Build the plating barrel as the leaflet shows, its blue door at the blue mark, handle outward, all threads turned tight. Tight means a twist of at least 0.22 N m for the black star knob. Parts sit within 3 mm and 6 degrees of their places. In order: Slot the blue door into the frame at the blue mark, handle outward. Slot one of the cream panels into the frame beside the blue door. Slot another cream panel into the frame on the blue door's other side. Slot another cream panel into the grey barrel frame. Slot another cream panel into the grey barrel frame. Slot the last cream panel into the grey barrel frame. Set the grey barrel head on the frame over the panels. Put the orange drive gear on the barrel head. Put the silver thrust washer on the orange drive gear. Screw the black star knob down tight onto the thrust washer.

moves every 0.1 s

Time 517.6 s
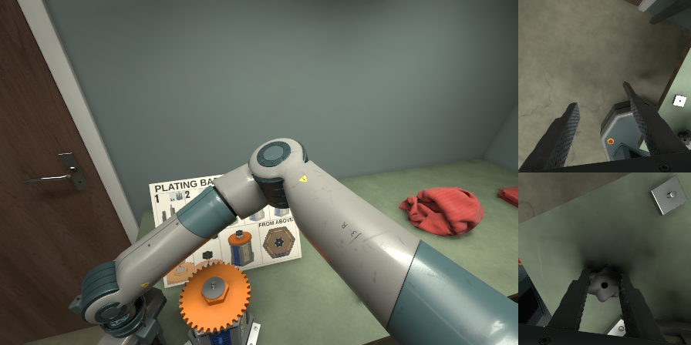C533 R441655299500600500529500596038e511554333 L359592305500600500572500569070e334553229

R501499500500500500490
R501499499500500500490
R501499499500500501490
hold
hold
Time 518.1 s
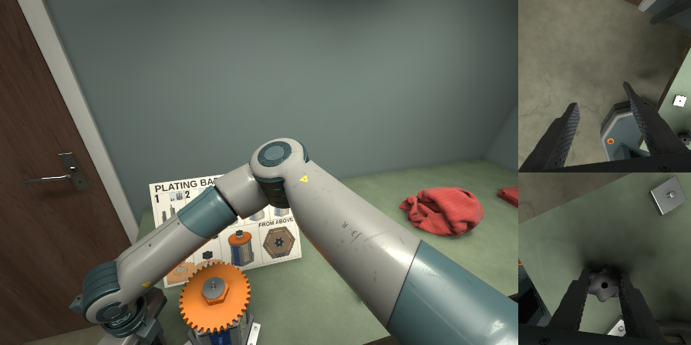C533 R441655300500600500529500596038e511554333 L359592305500600500572500569070e334553229

hold
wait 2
R501489499
R501477499
R501458500e503471499
R502444500
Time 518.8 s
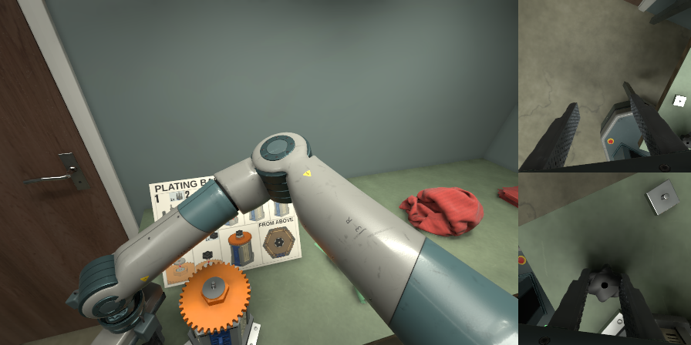C533 R441650300500600500529500596038e512550333 L359592305500600500572500569070e334553229

R506434500
R510430502500499499500
R516430504500498499500
R520432507500497499500
R526434509499496500500
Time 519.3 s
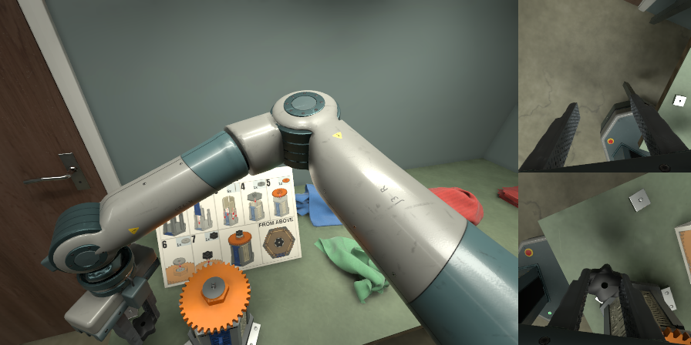C533 R445622301500600501527499596038e520532334 L359593305500600500572500569070e334553229

R531436511499495500500e539465503
R537440513499494500500e544467503
R542443515500493500500
R545446516500493500500
R547448516500493499500
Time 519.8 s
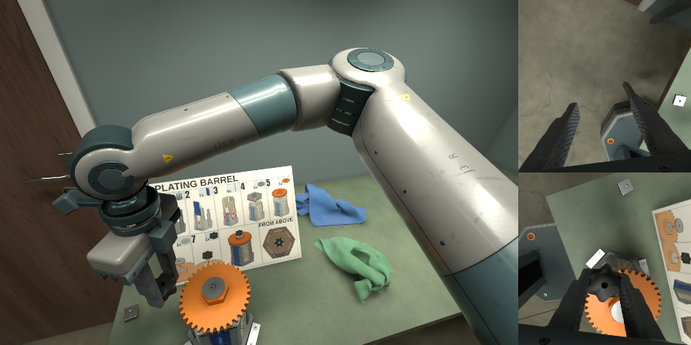C533 R459598307499600500519500598038e539518335 L359592305500600500572500569070e334553229

R547449517500493499500
R545453516500493499500e549482497
R537470513500494500500e537489497
R527489508500496499500
R515501504
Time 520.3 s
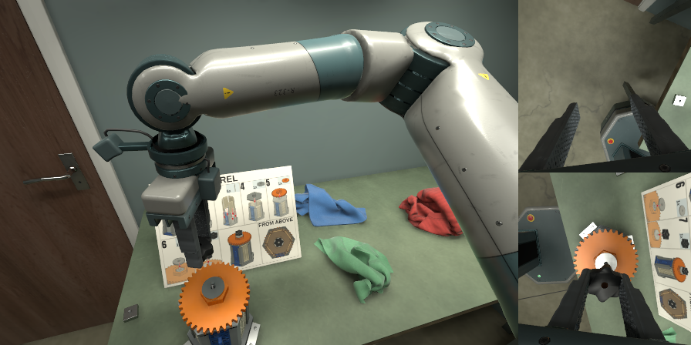C533 R475582313499600500510500599038e558512335 L359592305500600500572500569070e333553229

hold
hold
hold
hold
hold
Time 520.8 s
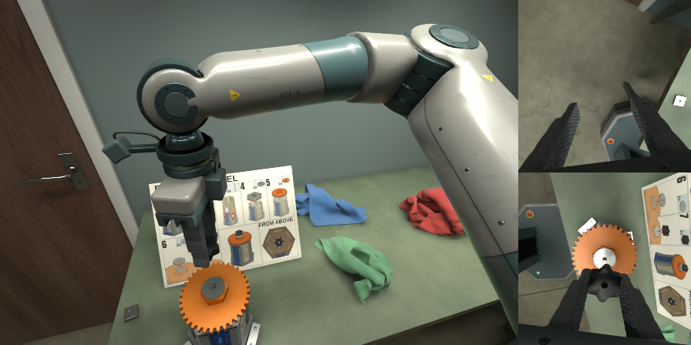C533 R477583314500600500510500600038e559513335 L359592304500600500572500569070e334553229

hold
R501509499500498501500
R501519499500497501500
R502533499500495500500
R501540500500495500500
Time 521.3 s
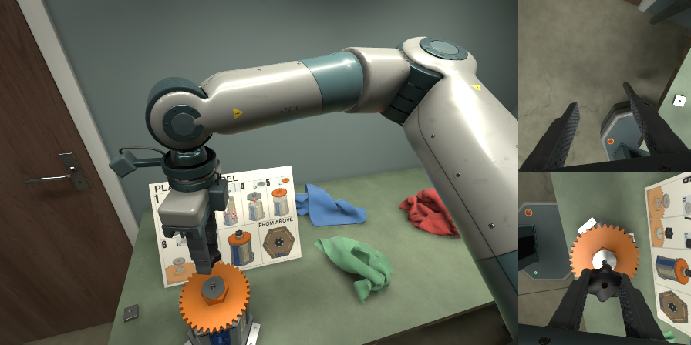C533 R477588314500600500507500600038e559516337 L359592305500600500572500569070e334553229

R501544499500494500500e494526510
R501542499500495500500
R501533498501496500500
R502524498
R502516499
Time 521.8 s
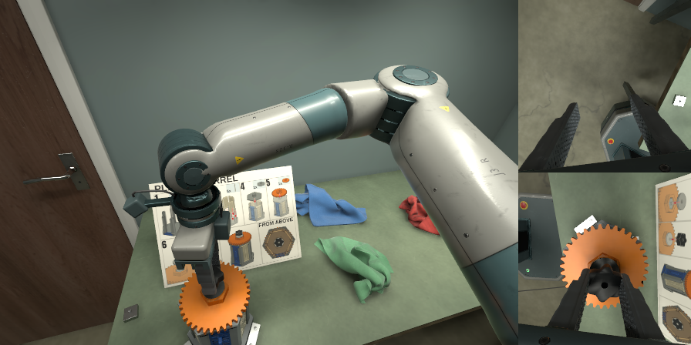C533 R477605314500600500500500600038e557525340 L359592304500600500572500569070e334553229

R501512499
R501510499
R501509499
R501506499
R501503499
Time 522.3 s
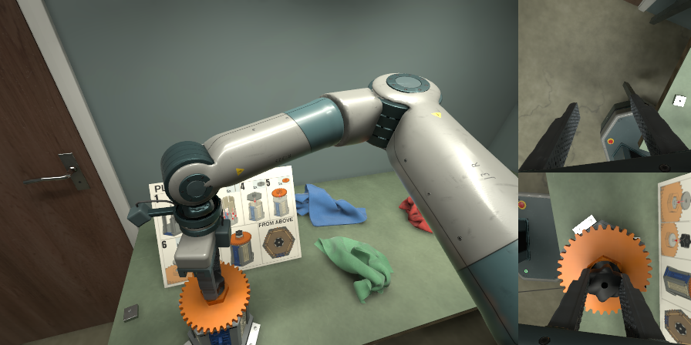C533 R477609314500600500500500600038e556528341 L359592305500600500572500569070e334553229

hold
hold
R501502499500522501500
R501502499500544501500e499491497
R501502499500563500500
R501502499500570500500e498481494
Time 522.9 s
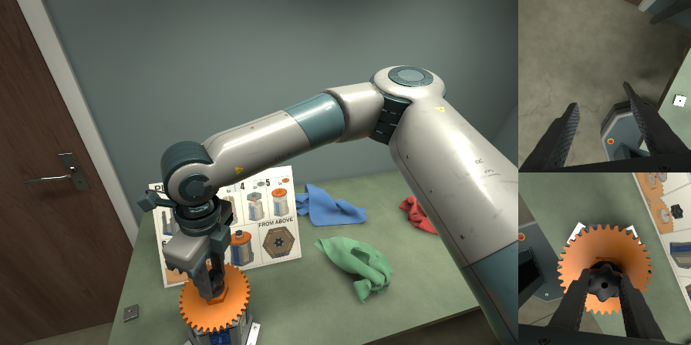C533 R477608314500600500545500589038e556526340 L359592305500600500572500569070e333553229

R501502499500572501500
R501502499500572501500
R501502499500572500500e496482493
R501502499500572500500
R501502499500572500500e495478491
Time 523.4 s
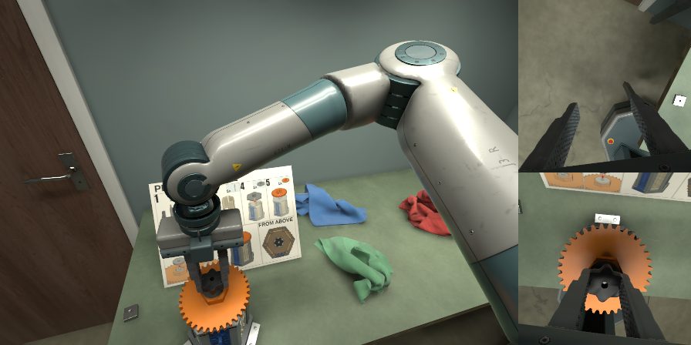C533 R477608314500600500600500509038e555517337 L359592305500600500572500569070e333553229

R501501499500572500500
R501501499500572500500
R501501499501572500500e492477488
R501501499501572500500
R501501499500573500500e488473484
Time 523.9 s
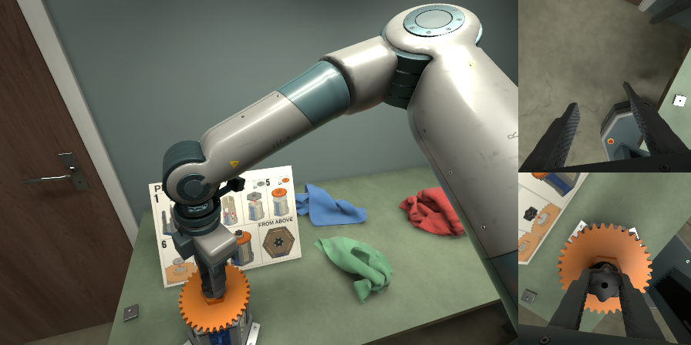C533 R477608314500600500568500427038e553508332 L359592305500600500572500569070e333553229

R501501499500573500500
R501501499500572500500
R501501499500572500500
R501501499500572500500e483472479
R501501499500572500500
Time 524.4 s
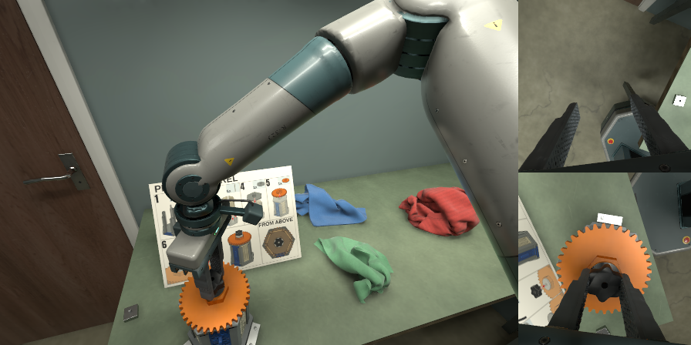C533 R477609314500600500464500407038e549497325 L359592305500600500572500569070e333553229

R501501499500572499500
R501501499500572499500
R501501499500572500500e475472470
R501501499500572500500
R501501499500572500500
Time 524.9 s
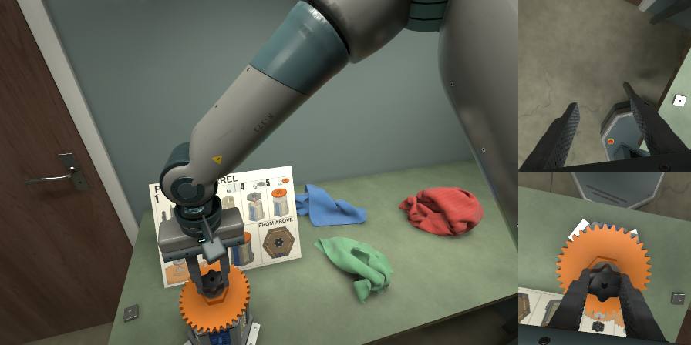C533 R477609314500600500404500471038e541485314 L359593305500600500572500569070e333553229

R501501499500572500500
R501501499499572500500
R501501499499572500500
R501501499500568500500
R501501499500550500500
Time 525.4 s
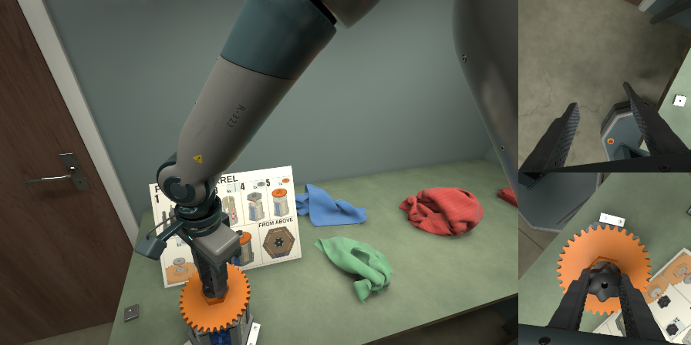C533 R477609314500600500430500572038e530476299 L359593305500600500572500569070e334553229

hold
hold
hold
hold
hold
R501501499500500500516
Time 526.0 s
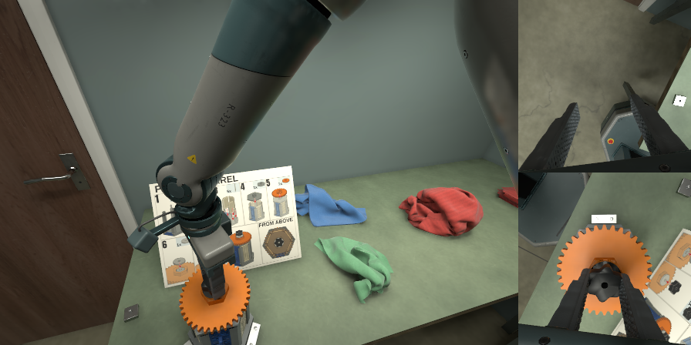C533 R477609314500600500442500582038e527474296 L359593305500600500572500569070e334553229

hold
hold
R501499499
R501499498500488500500e510506514
R501499498500465500500
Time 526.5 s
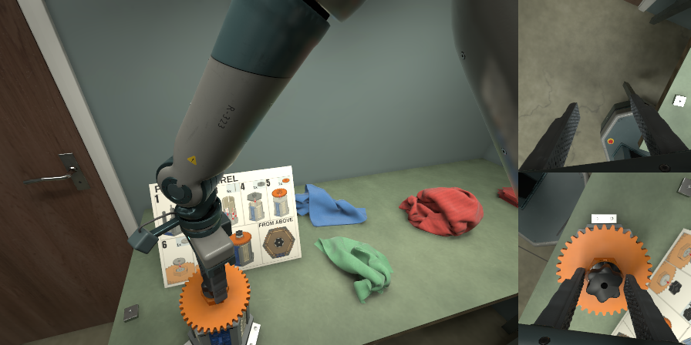C533 R477609314500600500440500580054e527475296 L359593305500600500572500569070e334553229

R502499499500444500500
R502499501500432500500
R501499500500428500500
R501499499500427500500 L501499499
R501499499500427500500
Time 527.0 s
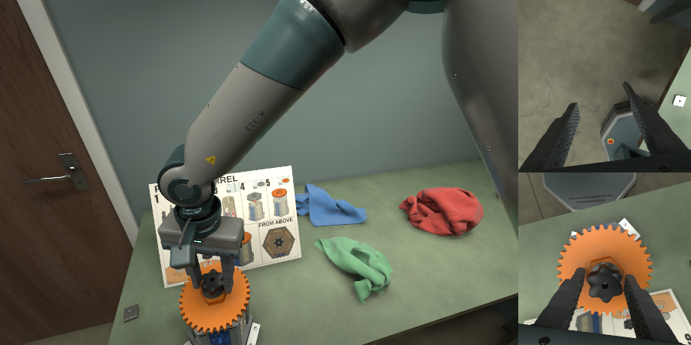C533 R477609314500600500400500504054e538482311 L359592305500600500572500569070e334553229

R501500499500427501500
R501500500499427501500
R501500500500427500500
R501499500500427500500
R501499499500427500500e513532524
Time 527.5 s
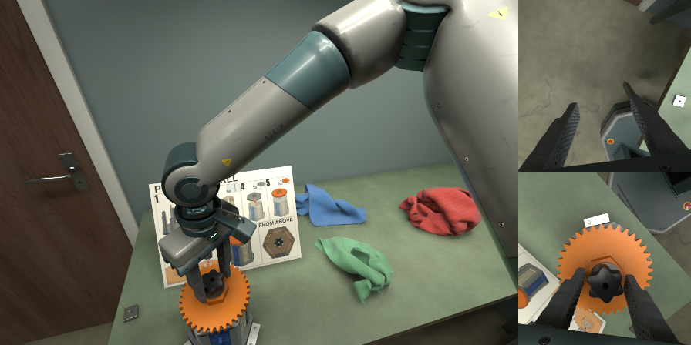C533 R477609314500600500438500422054e548496324 L359593305500600500572500569070e334553229

R501499499500427500500
R501500499500426500500
R501500499500426500500e509530518
R501500499500426500500
R501499499500427500500e506526514
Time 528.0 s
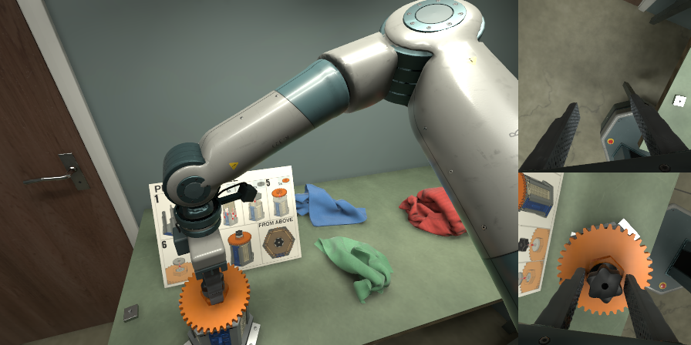C533 R477609314500600500546500411054e553508332 L359592305500600500572500569070e334553229

R501499499500427500500
R501499499500427500500e505525512
R501500499500426500500
R501500499500426500500e504524510
R501499499500426500500
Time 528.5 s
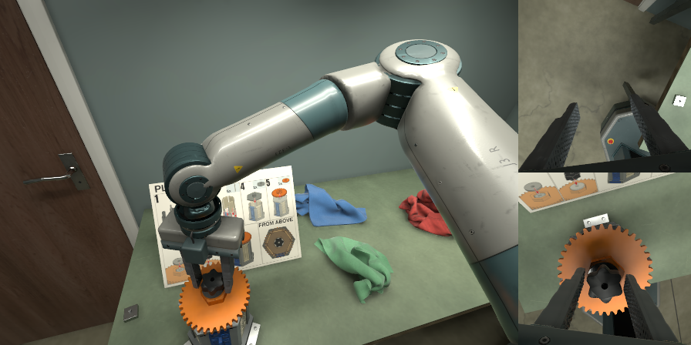C533 R477609314500600500600500496054e555518337 L359592305500600500572500569070e334553229

R501499499500426500500e502521508
R501499498500426500500
R501499499500433500500
R501500499500444500500
R501500499500460500500e499510503
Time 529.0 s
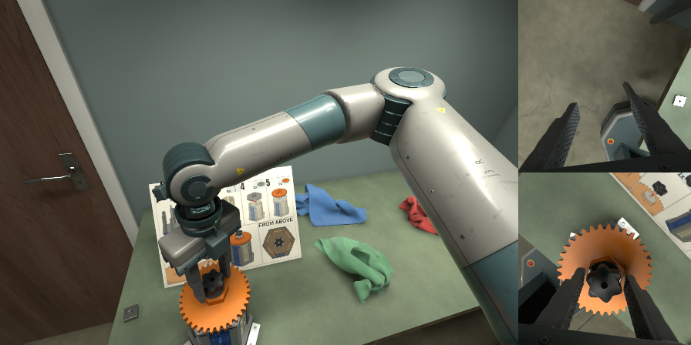C533 R477609314500600500565500576054e557527340 L359593305500600500572500569070e334553229

R501500499501477500500
R501499499501491500460
R501499499500500500460
R502499499500516500462
R502499499500538500500
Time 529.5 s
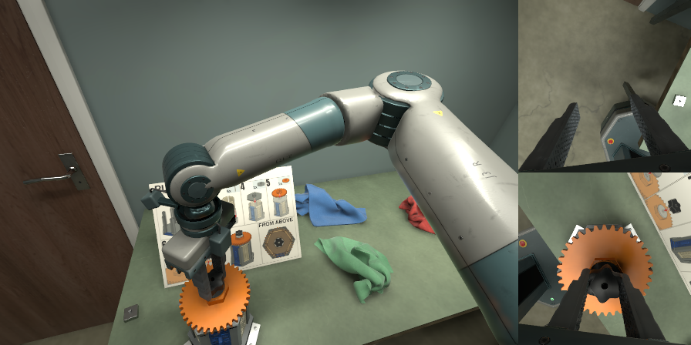C533 R477609314500600500546500589038e557527340 L359593305500600500572500569070e334553229

R502499499500557500500e497485495
R501499499500568500500
R501499499500572500500
R501499499500573500500e495480492
R501499499500573500500
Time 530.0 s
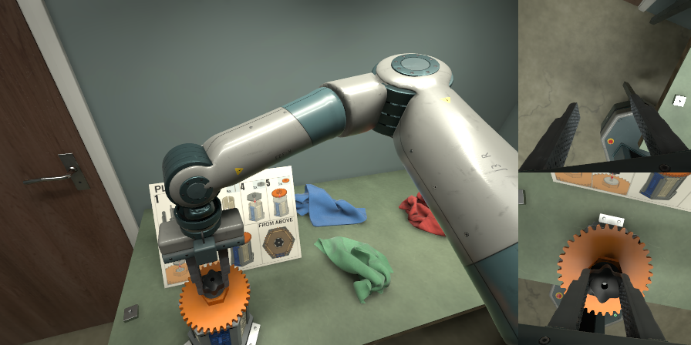C533 R477609314500600500598500520038e556520338 L359593305500600500572500569070e334553229

R501499499500573500500e495477490
R501499499500573500500
R501499499500573500500e493476489
R501499499500573500500
R501499499500573500500
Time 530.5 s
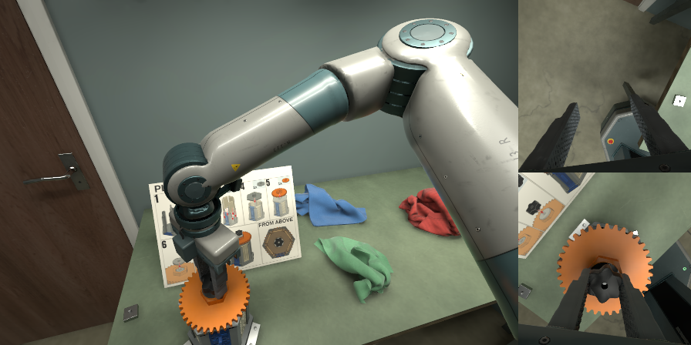C533 R477609314500600500575500433038e553510334 L359592305500600500572500569070e334553229

R501499499500574500500e491474485
R501499499500574500500
R501498499500573500500
R501498499500573500500e487472481
R501498499500573500500
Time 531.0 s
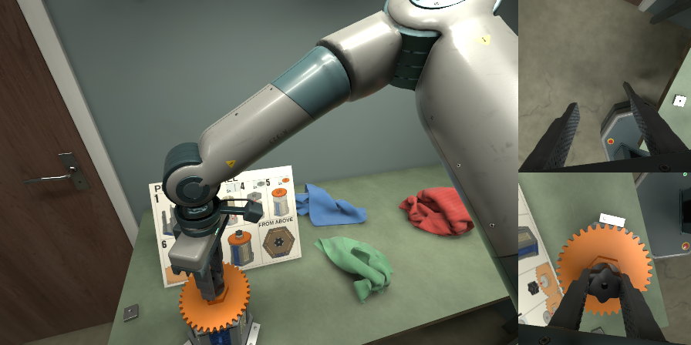C533 R477609314500600500480500402038e550499327 L359592305500600500572500569070e334553229

R501498499500573500500
R501498499500573500500e481471475
R501498499500573500500
R501498499500573500500
R501498499500573500500
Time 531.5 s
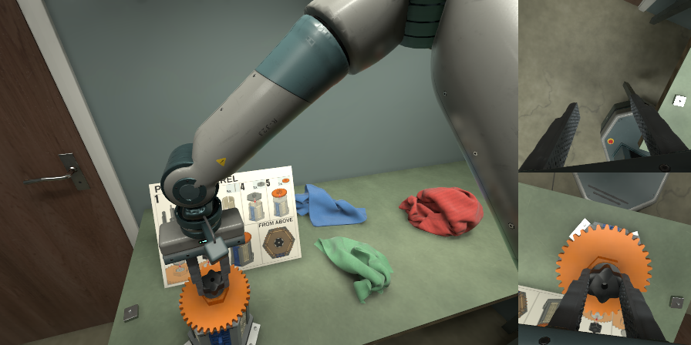C533 R477610314500600500403500477038e542487316 L359593305500600500572500569070e334553229

R501498500500561500500
R501498500500539500500
hold
hold
hold
